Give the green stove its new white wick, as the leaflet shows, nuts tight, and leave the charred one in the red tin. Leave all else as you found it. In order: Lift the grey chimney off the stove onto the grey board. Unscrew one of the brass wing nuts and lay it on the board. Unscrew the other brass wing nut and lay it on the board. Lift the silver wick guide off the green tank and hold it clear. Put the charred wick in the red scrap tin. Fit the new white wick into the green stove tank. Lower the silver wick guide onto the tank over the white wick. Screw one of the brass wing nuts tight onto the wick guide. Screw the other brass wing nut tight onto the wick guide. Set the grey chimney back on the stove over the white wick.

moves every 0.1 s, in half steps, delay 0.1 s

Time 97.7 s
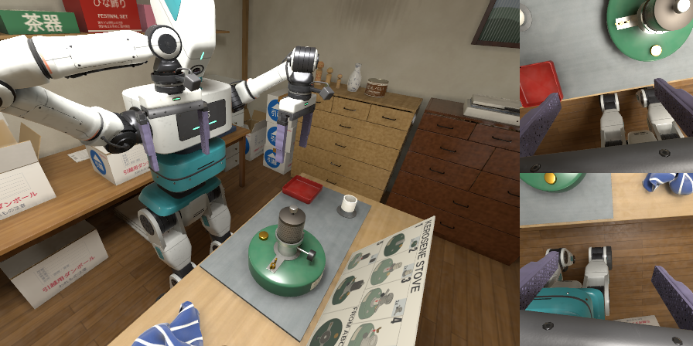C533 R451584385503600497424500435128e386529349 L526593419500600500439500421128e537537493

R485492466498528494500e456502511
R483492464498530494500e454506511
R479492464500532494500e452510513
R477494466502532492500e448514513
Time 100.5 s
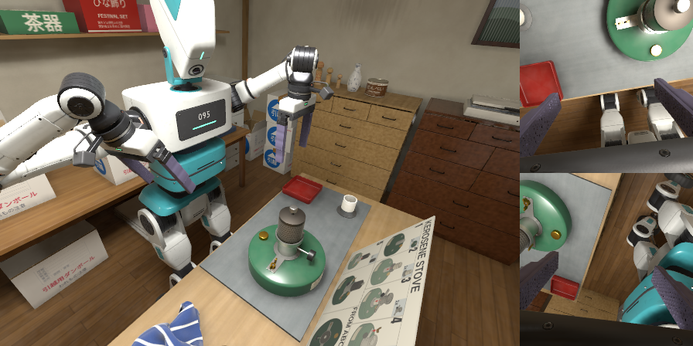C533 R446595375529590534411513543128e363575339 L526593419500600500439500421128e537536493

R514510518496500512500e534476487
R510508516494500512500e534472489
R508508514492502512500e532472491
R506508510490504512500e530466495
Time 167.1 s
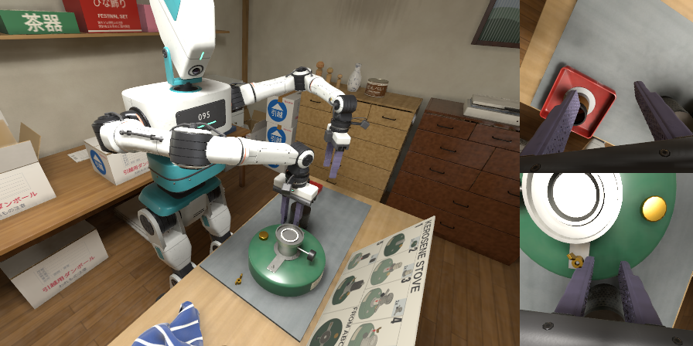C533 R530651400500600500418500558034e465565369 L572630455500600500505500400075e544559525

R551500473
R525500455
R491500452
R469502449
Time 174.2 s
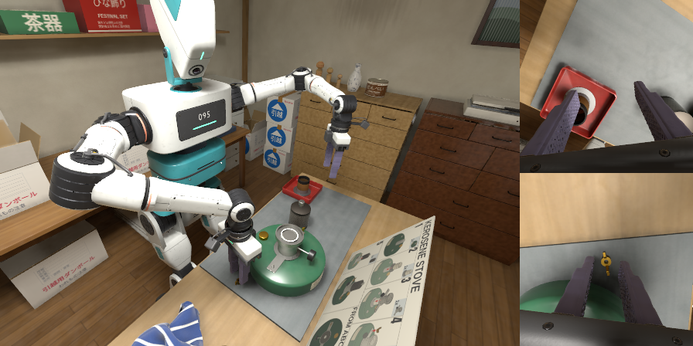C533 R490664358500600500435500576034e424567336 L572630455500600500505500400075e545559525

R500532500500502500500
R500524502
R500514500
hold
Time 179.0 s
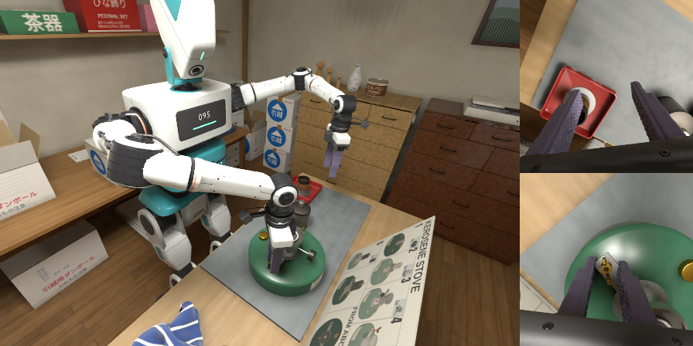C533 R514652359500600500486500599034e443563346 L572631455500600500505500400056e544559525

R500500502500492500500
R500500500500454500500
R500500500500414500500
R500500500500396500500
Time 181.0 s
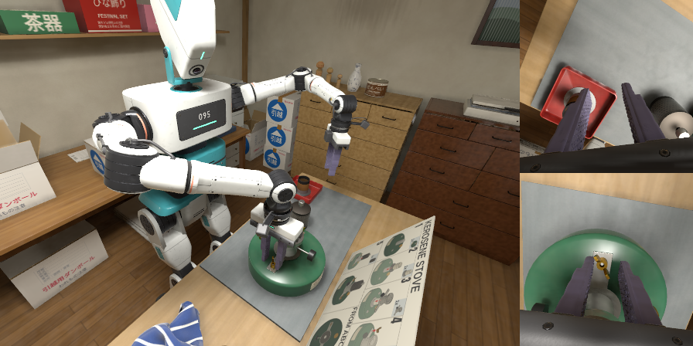C533 R512651359500600500418500557034e440565344 L572630455500600500505500400042e544559525

R451500525e466480485
R477500546
R509500548
R531500549
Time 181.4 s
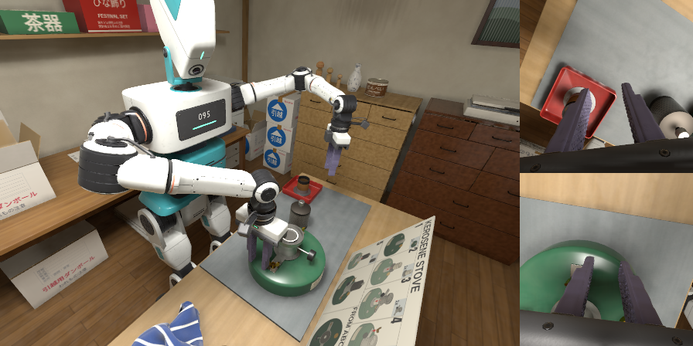C533 R504651361501600500418501558034e434562341 L572630455500600500505500400042e545559525

R537500545
R548500511
R551500475 L498500496
R523500454 L484504482
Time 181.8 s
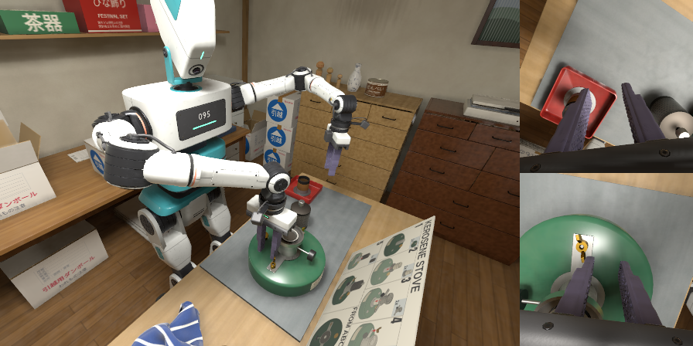C533 R513651368500600500418500558033e444564347 L572630455500600500505500400042e545559525

R491500452 L467508463
R469502449 L449508443
R461502455 L436512427
R452502489 L430518421e507488434
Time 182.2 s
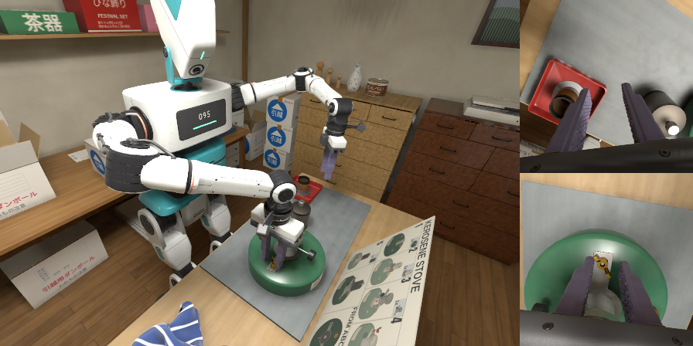C533 R511651358500600500418500557034e438564343 L564632446500600500505500400042e546558517

R449500525 L430518421e503486428
R475500543e496482502 L430520425
R507500550e526490517 L433524429
R529500551 L451526443
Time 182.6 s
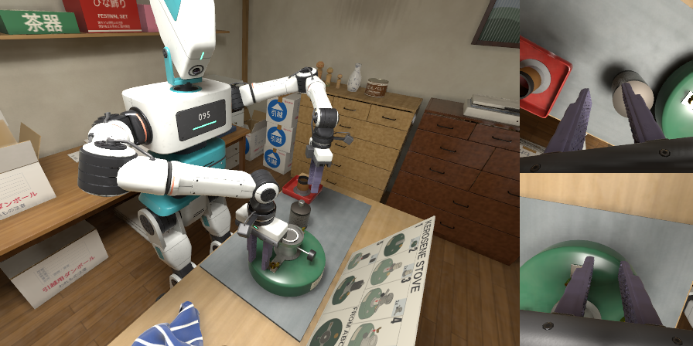C533 R504651363501600500418501558034e436562342 L548636429500600500505500400042e547556500

R537500543 L469522461
R548498509 L484512482
R551500475 L494504496
R525500457
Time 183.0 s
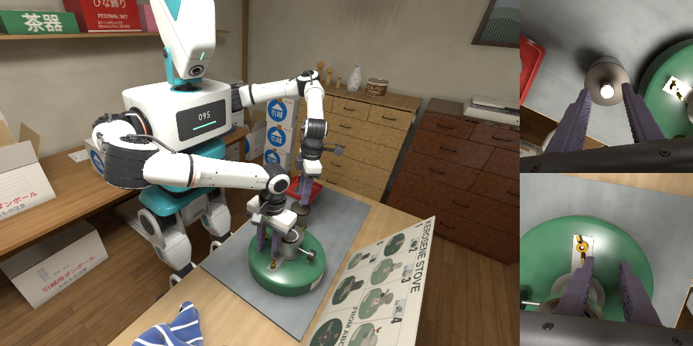C533 R511651369500600500418500557033e443563346 L542640422500600500505500400042e546557495

R491500452
R469500449
R461500455
R452502491
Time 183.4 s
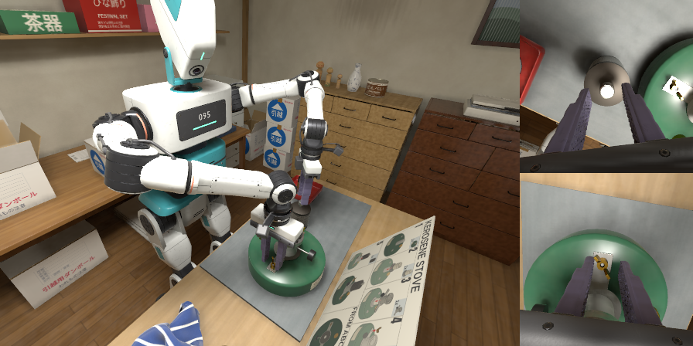C533 R511651358500600500418500557034e438565343 L542640422500600500505500400042e546557495

R451500527
R475500545 L500500500
R509500548e524492514
R531502549e541494525
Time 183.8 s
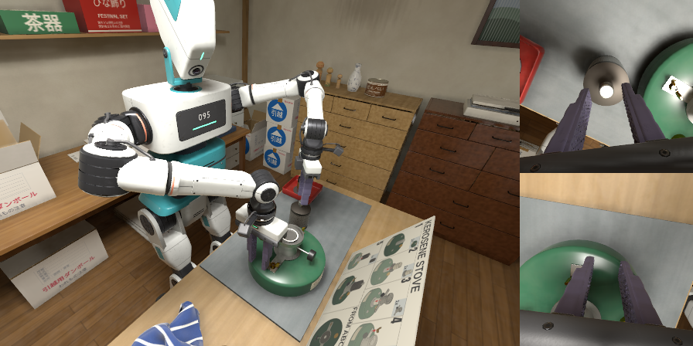C533 R503651362501600500418501558034e434563341 L542640422500600500505500400042e546557495

R537502543
R548500511
R551500475
R525500457
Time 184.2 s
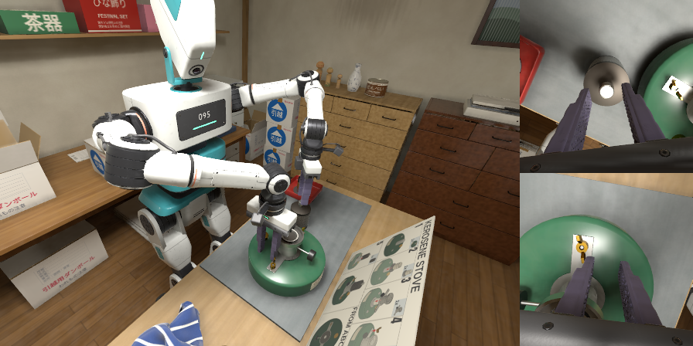C533 R513651368500600500418500558033e444564347 L542640422500600500505500400042e546557495

R495500456500496498500
R489506466500484498500
R498510480498468500500
R504508494500446500500
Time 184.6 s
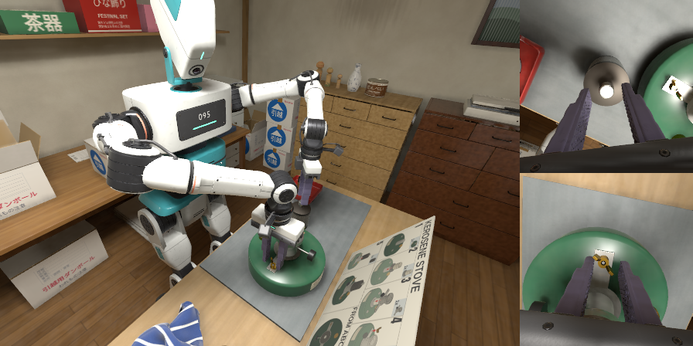C533 R513652360500600501414500550034e442566345 L542640422500600500505500400042e546557495

R502502500500434500500
R498500500498454500500
hold
hold
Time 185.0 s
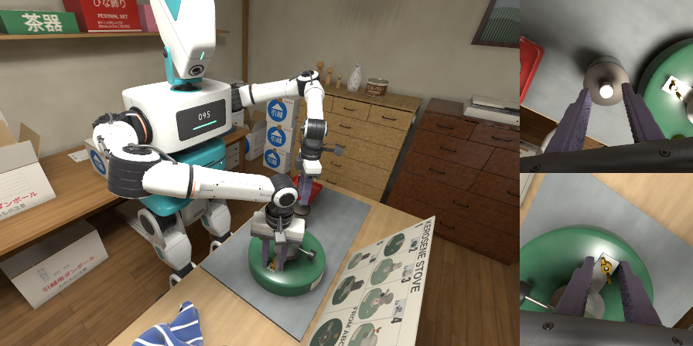C533 R514653359500600500401500517034e442567345 L542640422500600500505500400042e546557495

hold
R500500500500500500466
hold
hold
hold
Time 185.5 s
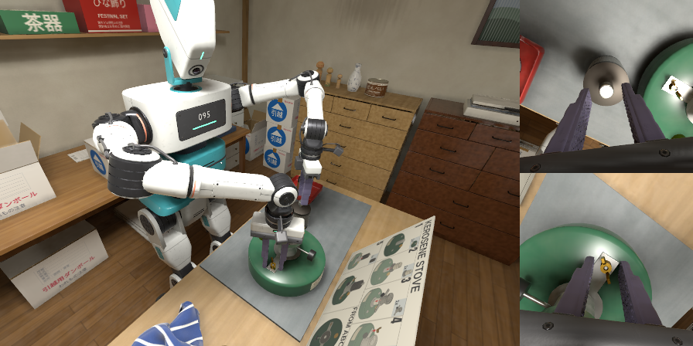C533 R514653360500600500401500516025e442567345 L542640422500600500505500400042e546557495

hold
hold
R500500500502524500500
R500500500502568500500e504488504
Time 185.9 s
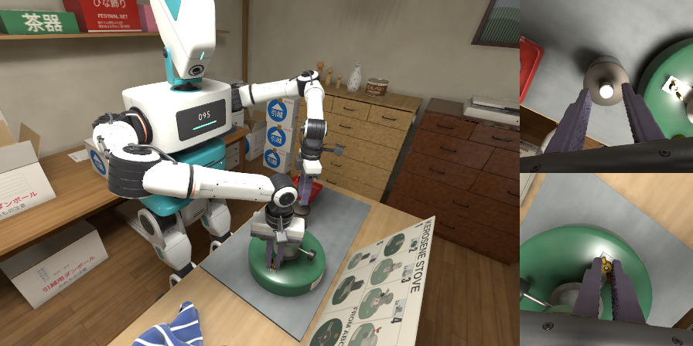C533 R514653360500600500402500518013e442567345 L542640422500600500505500400042e546557495

R500500500500598500500
R500500500500608500500
R500500500500608502500
R500500500500606502500
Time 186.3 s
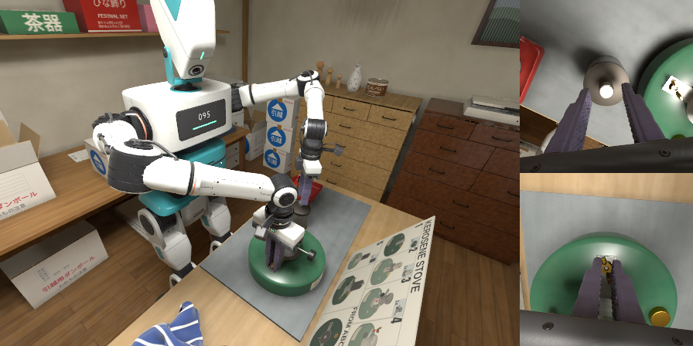C533 R514653360500600500438500579013e443564346 L542640422500600500505500400042e546557495

R500500500500600500500
R500500500500588500500
R500500500500564500500
R500500500500532500500
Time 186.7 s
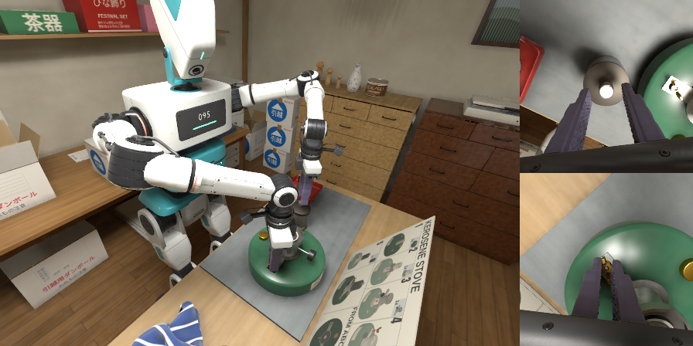C533 R514653360500600500500500600013e443563346 L542640422500600500505500400042e546557495

hold
hold
R500500500500506500521
hold
hold
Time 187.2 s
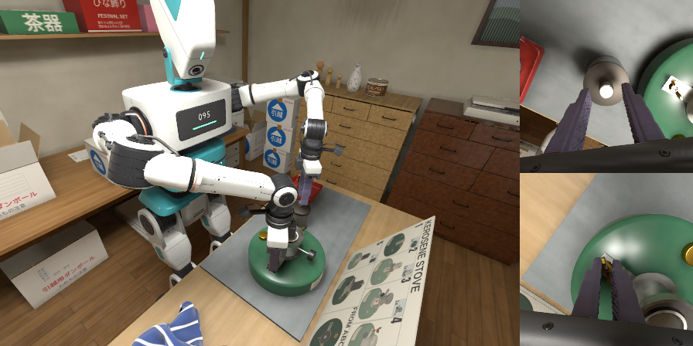C533 R514653360500600500507500600013e443563346 L542640422500600500505500400042e546557495

hold
hold
hold
R500496500 L500502500
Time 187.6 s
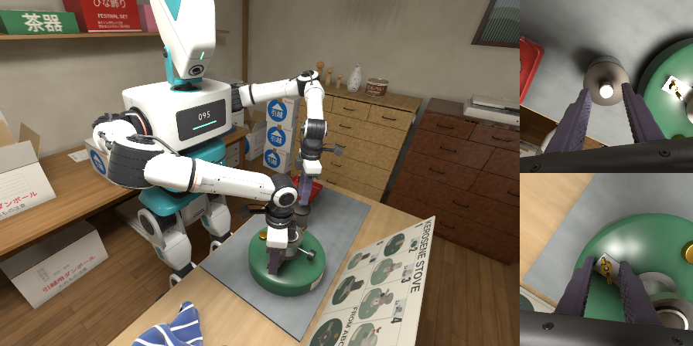C533 R514653359500600500509500600034e443563346 L542640422500600500505500400042e546557495

R500478500 L500514500
R496454502502498500500e490474500 L500526500
R474436507502490500500e472456493 L498528502
R454434511500484500500e454456485 L498522502
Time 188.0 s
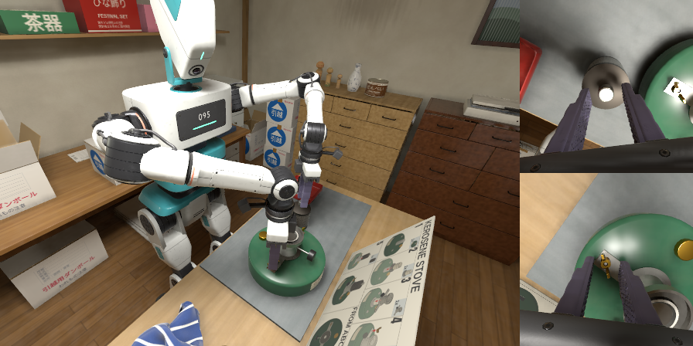C533 R513646360500600500508500600034e442560346 L542644421500600500505500400042e547558495

R464458507 L500512500
R486486502500496502500
hold
hold
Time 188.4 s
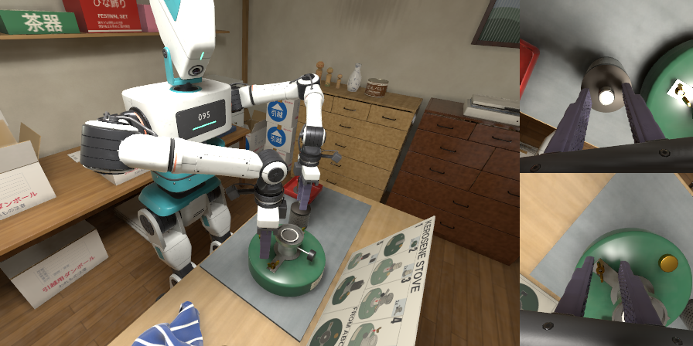C533 R507639361500600500501500600034e436554344 L542646422500600500505500400042e547560494

R500500500 L498500500500500500460
L498500500500500500460
L500500500500500500460
hold
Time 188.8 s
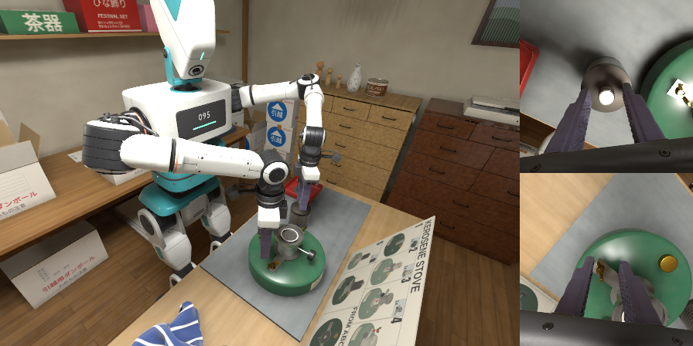C533 R507639361500600500501500600034e436554344 L542646422500600500505500400027e547560494

L500500500500500500473
hold
R494496502500498500500 L500498500
R460476509500490500500 L500490500
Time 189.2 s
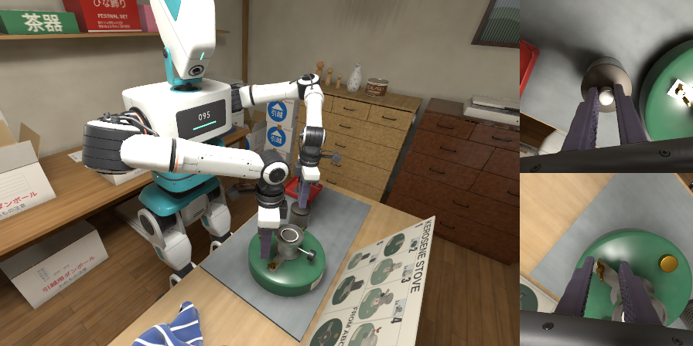C533 R506638361500600500501500600034e435554344 L542646422500600500505500400021e547560494

R424456516500482500500 L500476500
R406448522500478498500 L498450496
R401452524500478500500 L496426490
R399458524500478502500 L493416476
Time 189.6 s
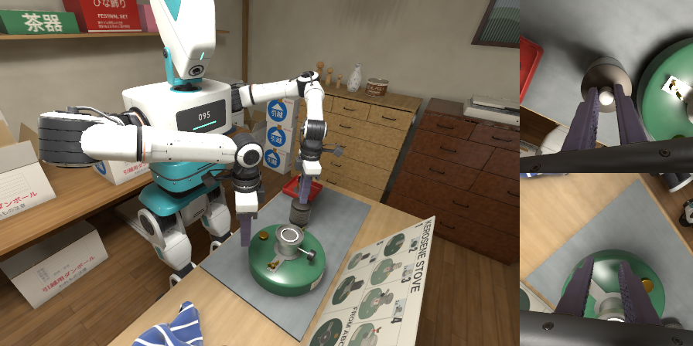C533 R491630365501600500488501599034e423549340 L542639421500600500505500400021e547558495

R397460524502476502500e412486488 L487414462
R397464524502476502500e412490492 L481420448
R395466526502478502500 L477430438
R395470526500478502500 L476442427
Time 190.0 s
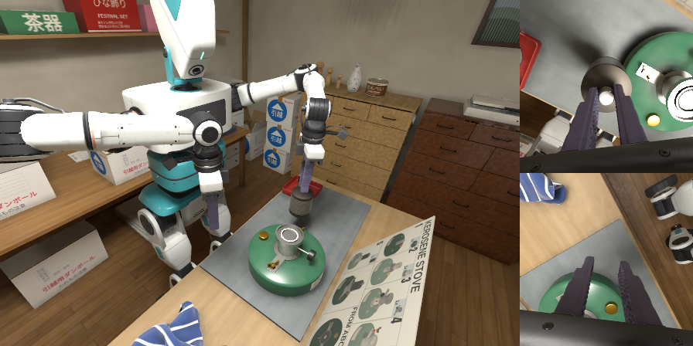C533 R466620371501600500469501595034e398547337 L538619410500600500505500400021e542549485

R399478524500478504500 L472452419e464480423
R420490520502482504500 L470462413e456484417
R442502515502488502500 L470472411
R470504507500492502500 L470482411
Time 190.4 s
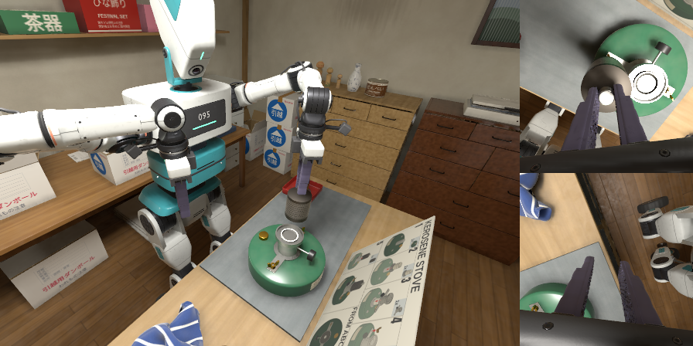C533 R448618375501600500457501590034e383551337 L531611392500600501504501400021e532546466

L472492417
R500500500 L477502436
L485512456
L494508478
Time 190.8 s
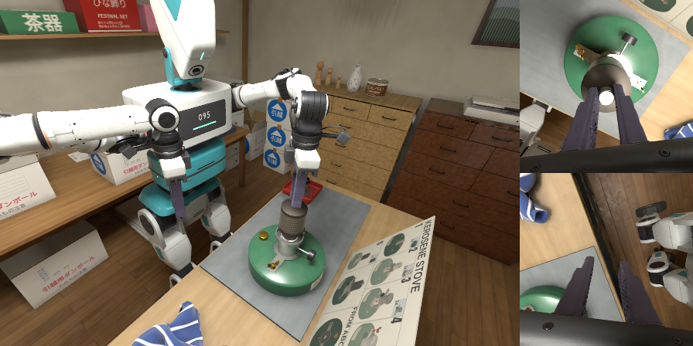C533 R447618375500600500455500589034e383551337 L526610378500600500504500400021e524549454

L500502494
hold
hold
L500502500
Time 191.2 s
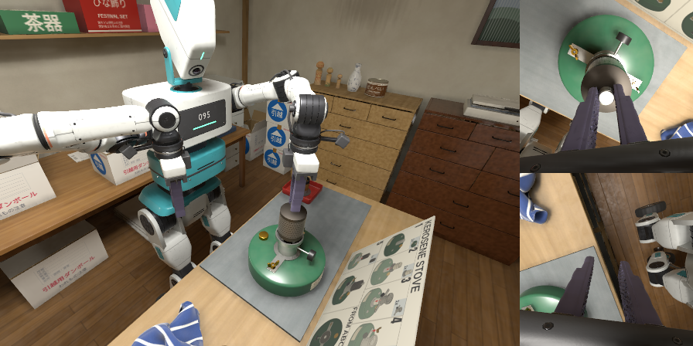C533 R447618376500600500455500589034e383552337 L526611376500600500504500400021e522550451

L500506502
L500512502
L500516500
L500516500
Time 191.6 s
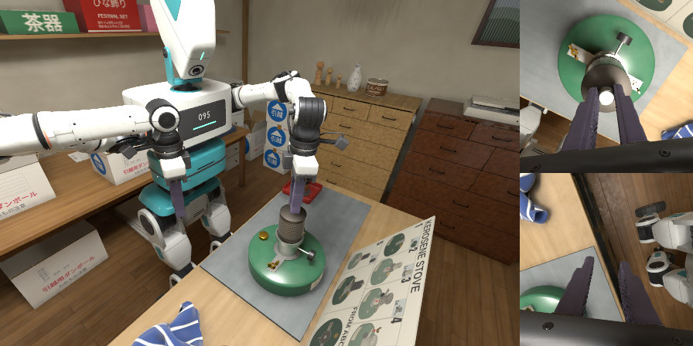C533 R447618376500600500455500589034e383552337 L526613377500600500505500400021e523550452

L500512500
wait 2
L500502500500500500540
L498502500500500500540
L498502502500500500540
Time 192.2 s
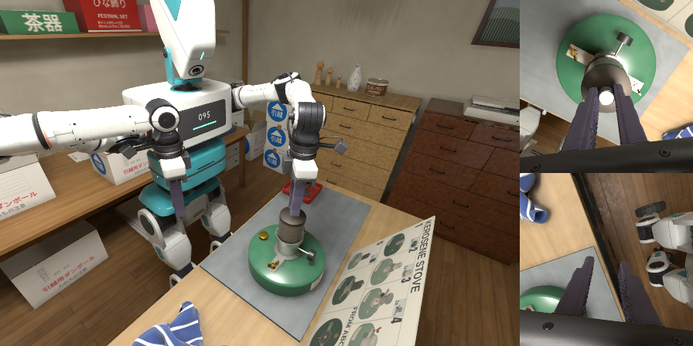C533 R447618376500600500455500589034e383552337 L526615376500600500505500400021e523552452

L500502500500500500540
L500502500500500500540
L500500500500500500530
hold
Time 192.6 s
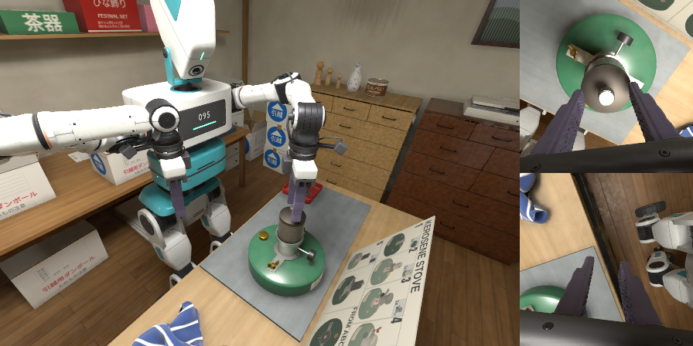C533 R447618376500600500455500589034e383552337 L526615377500600500505500400061e523552452

hold
L500500500
hold
L500496500
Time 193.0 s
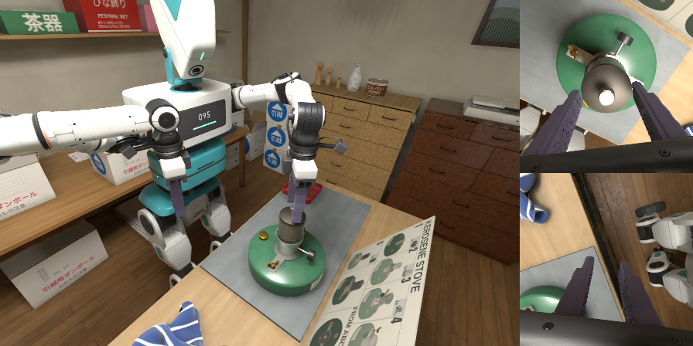C533 R447618376500600500455500589034e383552337 L526615377500600500505500400070e523552452

L500478500
L502460504
L515452528
L533454555
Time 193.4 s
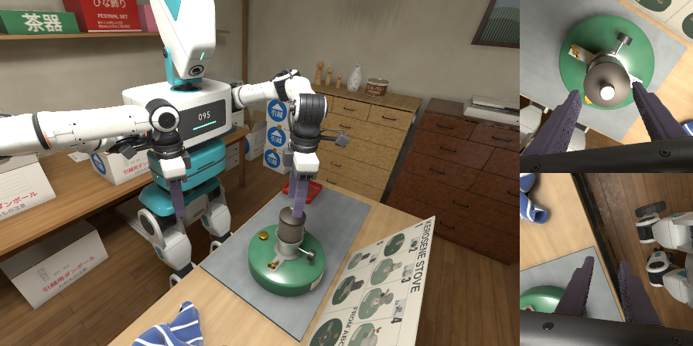C533 R447618375500600500455500589034e383552337 L527608379500600500505500400070e524548454

L544464575
L550478585e546476581
L552488587e542482585
L552492587e538490583
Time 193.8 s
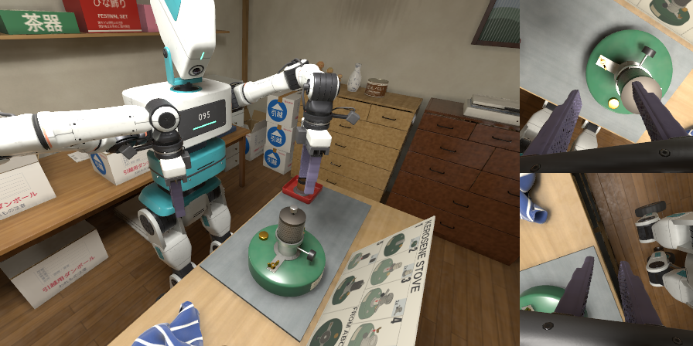C533 R447618376500600500455500589034e383552337 L536603394501600499505499400070e531544467

L552496589
L552498591
L552500589
L552500587
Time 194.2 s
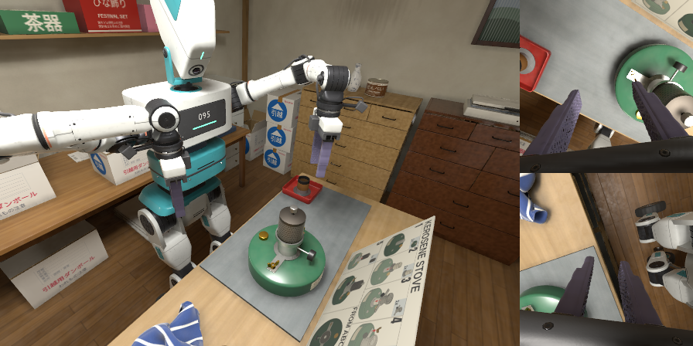C533 R447618376500600500455500589034e383552337 L549602416500600499505499400070e541544491

L552504589
L552506589e508510576
L550506589e504510572
L550508587e503516570
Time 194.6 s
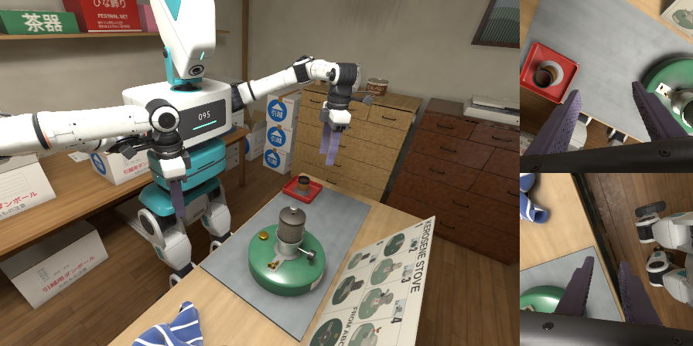C533 R447618376500600500455500589034e383552337 L559603433500600499505499400070e543546504

L550514587e501520566
L548516581e497520562
L539518563
L525518543
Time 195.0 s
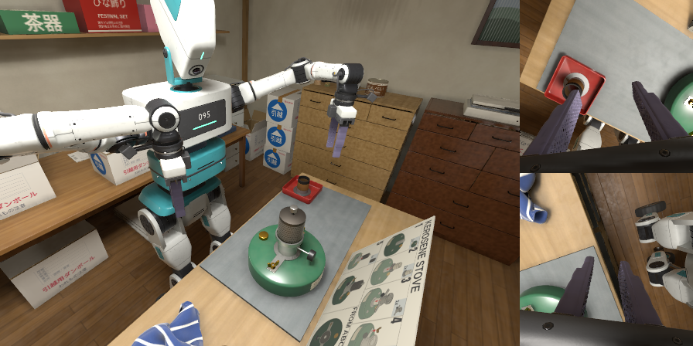C533 R447618376500600500455500589034e383552337 L570606451500600499505499400070e543550520

L512514520
L504504506
L500500500
hold
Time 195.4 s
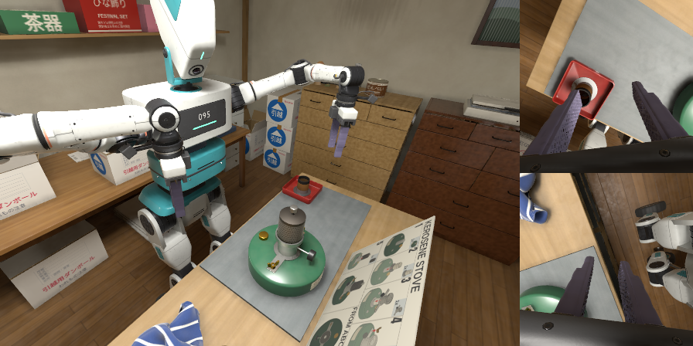C533 R447618376500600500455500589034e383551337 L572608455500600500505500400070e543552524

hold
hold
hold
hold
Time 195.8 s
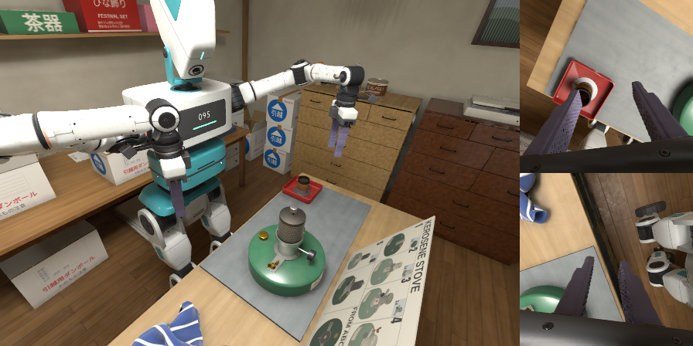C533 R447618376500600500455500589034e383551337 L572608455500600500505500400070e543552524

hold
hold
hold
hold
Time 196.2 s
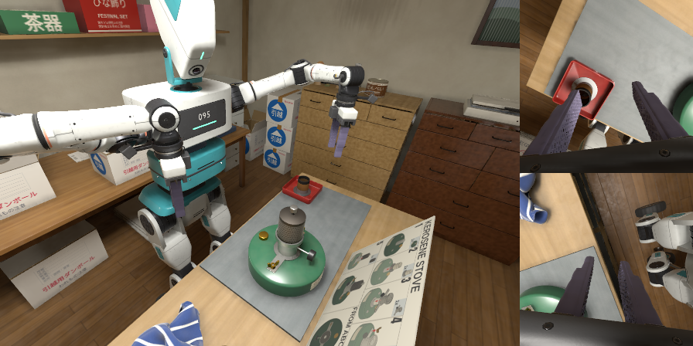C533 R447618376500600500455500589034e383551337 L572608455500600500505500400070e543552524

done
